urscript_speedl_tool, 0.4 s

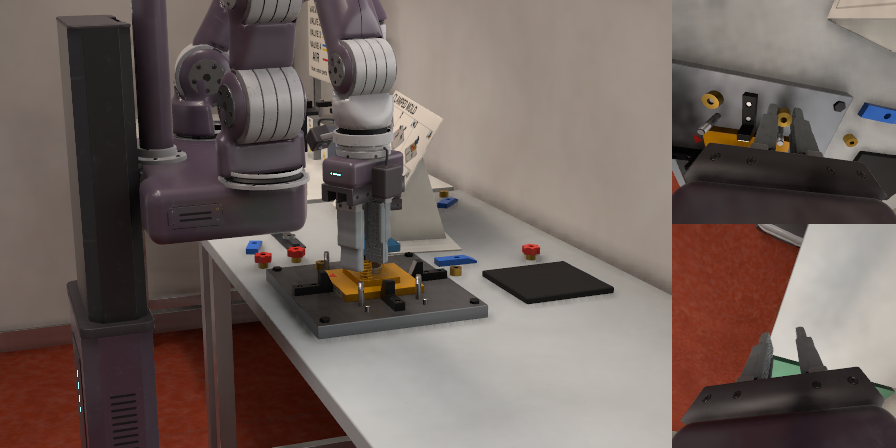R 29 361 1217, 0 100 0, 67 0 74, 34. L 60 540 1872, 0 100 0, 95 0 31, 21. Base. Camera 592, 0 26 97, 100 1 0

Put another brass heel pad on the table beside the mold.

speedl(in_tool([0.000, 0.000, 0.000, 0.00, 0.00, 0.00]), a=5) # right
rq_move(162) # right
speedl(in_tool([0.001, 0.001, 0.021, 0.00, 0.00, 0.00]), a=5) # left
rq_move(255) # left
set_base([0.000, 0.000, 0.000])
